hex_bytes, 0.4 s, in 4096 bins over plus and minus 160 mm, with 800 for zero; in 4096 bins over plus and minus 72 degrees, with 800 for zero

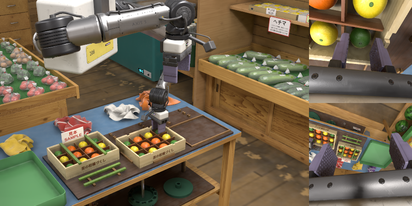R 64 411 1056, 0 100 0, -40 0 -92, 94. L 17 951 1682, 0 100 0, -59 0 81, 39. Base. Camera 1019, 0 44 90, 100 0 0

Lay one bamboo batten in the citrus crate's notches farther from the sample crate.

80080080080080080000080B7F9757800800800961800800800
